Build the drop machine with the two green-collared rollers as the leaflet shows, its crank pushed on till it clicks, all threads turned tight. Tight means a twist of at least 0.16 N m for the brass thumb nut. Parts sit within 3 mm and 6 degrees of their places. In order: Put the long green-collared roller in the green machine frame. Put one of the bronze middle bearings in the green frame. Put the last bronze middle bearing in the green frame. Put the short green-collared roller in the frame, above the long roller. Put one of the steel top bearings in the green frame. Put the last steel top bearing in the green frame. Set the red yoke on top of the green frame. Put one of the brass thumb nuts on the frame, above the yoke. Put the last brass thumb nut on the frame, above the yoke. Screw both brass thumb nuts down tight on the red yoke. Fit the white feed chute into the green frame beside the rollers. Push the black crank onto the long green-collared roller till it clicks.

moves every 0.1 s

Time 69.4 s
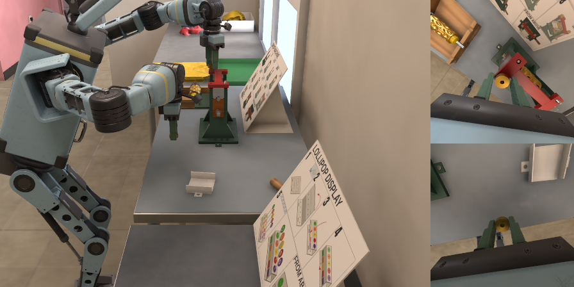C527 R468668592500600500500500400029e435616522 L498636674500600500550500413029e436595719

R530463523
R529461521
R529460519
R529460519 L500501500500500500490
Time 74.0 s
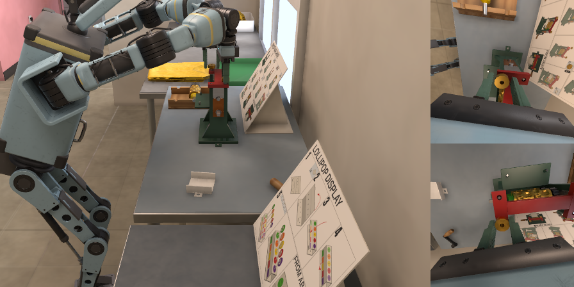C527 R510637636500600501500499600028e457592580 L497636674500600501600500499037e435592719

R501501500500559500500 L501500499499442500500
R501501500500559500500 L500501501499441500500
R501501500500558500500 L500500501500441500500
R500501500500558500500 L500500500500442500500e497492496
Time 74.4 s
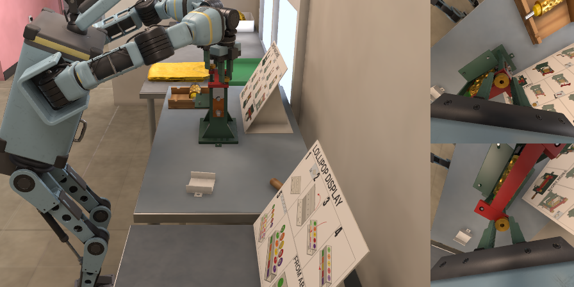C527 R510637636500600501577499563028e456590581 L497637674500600500563500577037e434590718

R500501500500558500500e496491502 L501501500500442500500
R500501500500558501500 L501499500500442500500
R500501500500554501500 L500499500500442500500
R500501500500534500500 L500501500500442500500
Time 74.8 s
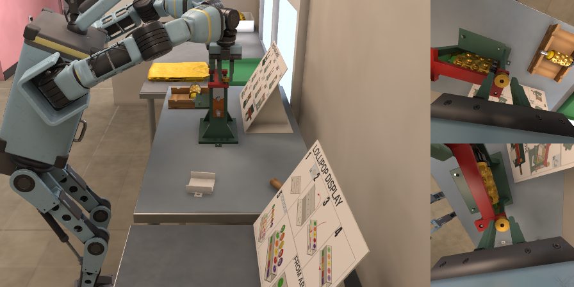C527 R510637636500600501599500488028e455587582 L497637674500600500480500598037e433587716

R500501500500508500510 L500500500500441499500
R500501500500477500509 L500500499500441500500
R500501500500453500500 L500500500500442500500e496492493
R500500500500443500500 L500500500500442500500
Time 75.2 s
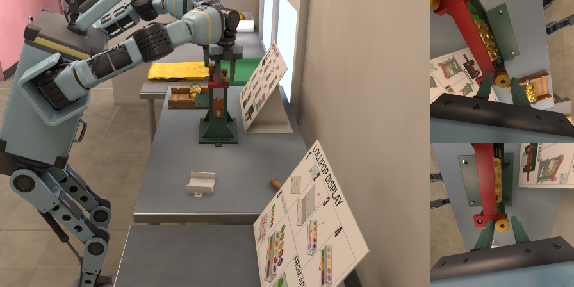C527 R510638636500600501595500530037e455588581 L498637674500600501411500546037e432584714

R501500500500442500500 L500500500499442500500
R500500500500442500500 L500500500499442500500
R500501500500442500500 L500500500500446500500
R500500499500441500500e502503500 L500500500500466500500
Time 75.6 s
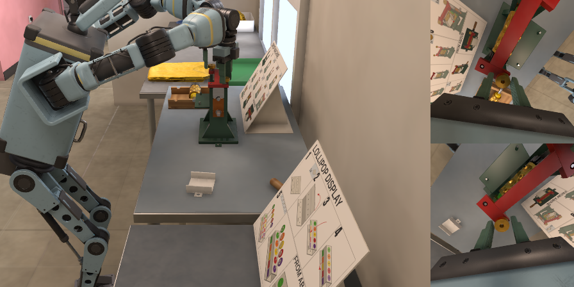C527 R510637636500600501537499593037e457592581 L497637674500600500406500467037e430581712

R500500500500441500500 L500500500500492500485
R500500501500442499500 L500500500500523500500e504506505
R500500500500442500500 L500500500500547500500
R501500500500442500500 L501501501500557500500
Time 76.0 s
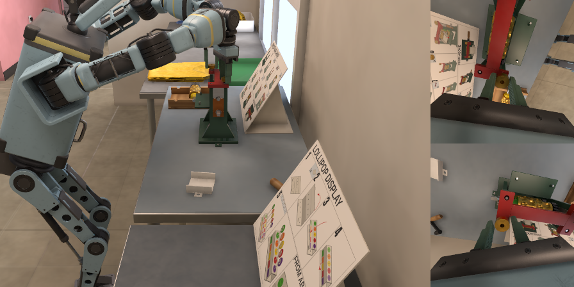C527 R510637636500600501451499587037e457593580 L497636674500600500400500510027e431582714

R501501500500442500500 L501501501501558500500
R500500500500441500500 L501501501501558499493
R500500500500441500500 L501501501500559500504
R500501500500442500500 L502501501500559500500
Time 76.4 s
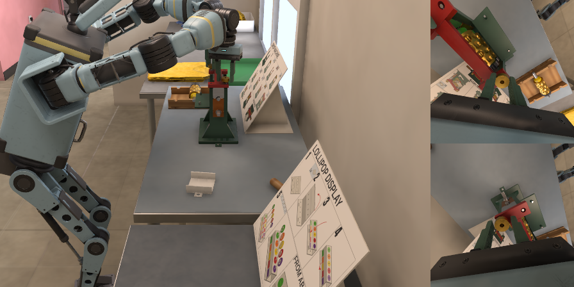C527 R510637636500600501401500516037e458596580 L497636674500600500445500584027e433586716

R501501500500442500500e500502499 L502501501500558500500
R501500500500445501500 L502501501500555499500e501501502
R501500500500448501500 L502501501500552499500
R501501500500447500500 L502501501501553500500
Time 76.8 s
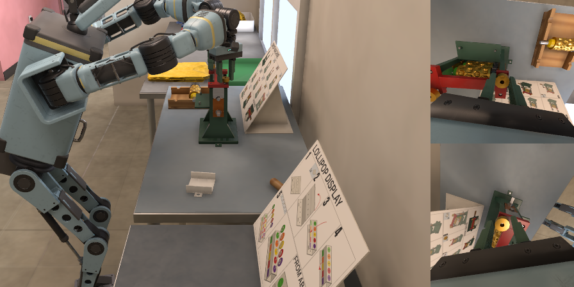C527 R510637636500600501421500438037e459597580 L497637674500600500525500597027e433588717

R500502500500444500500 L502501501501556500500
R500500500500442500500 L502501500500558499500
R501500500500441500500 L502501500500558499500
R501500500500441500500 L502501500500558500500
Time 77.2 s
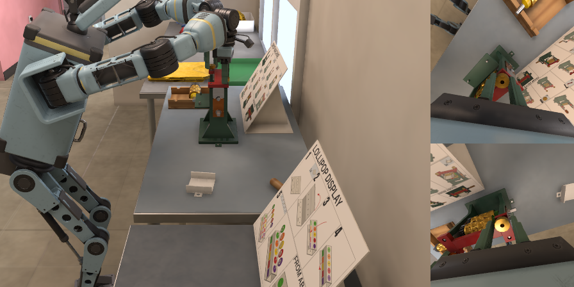C527 R510637636500600501498501400037e459599580 L497637674500600500590500543027e435591719

R500500500500443500500 L502501500500558500500e500503501
R500500500500460500500 L501501500500541499500
R501500500500483500500 L501501500500517499500
hold
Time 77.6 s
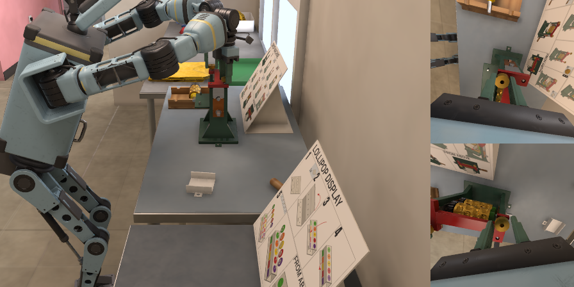C527 R510637636500600501544501410037e460600580 L497637674500600500600500496027e435592719

hold
R500501500500525500485 L501501500500525500500
R500501500500545500500 L501501500500549500500
R500500500500533500500e499495501 L501501500500557500500
